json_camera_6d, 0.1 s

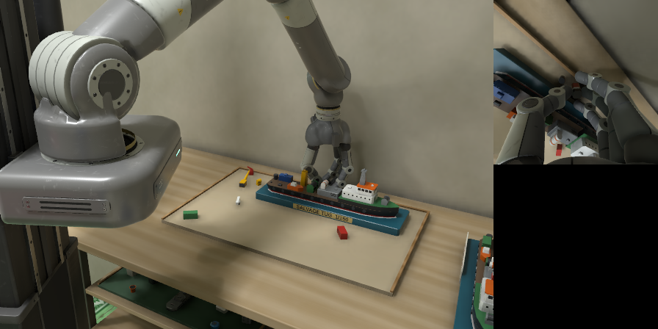R 210 43 1263, 5 92 40, 98 -12 15, 14, tips 0 -19 176, 30 7 178, 0 19 178, -30 7 178. Base. Camera 567, 1 -92 -39
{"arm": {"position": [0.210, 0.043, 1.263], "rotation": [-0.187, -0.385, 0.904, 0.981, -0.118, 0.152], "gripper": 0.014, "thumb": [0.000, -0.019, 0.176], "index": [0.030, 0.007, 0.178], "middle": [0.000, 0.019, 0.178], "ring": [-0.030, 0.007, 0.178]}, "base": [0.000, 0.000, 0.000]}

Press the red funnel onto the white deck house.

{"arm": {"position": [0.209, 0.043, 1.263], "rotation": [-0.186, -0.386, 0.904, 0.981, -0.117, 0.152], "gripper": 0.000, "thumb": [0.000, -0.008, 0.172], "index": [0.030, 0.006, 0.177], "middle": [0.000, 0.014, 0.177], "ring": [-0.030, 0.004, 0.176]}, "base": [0.000, 0.000, 0.000]}
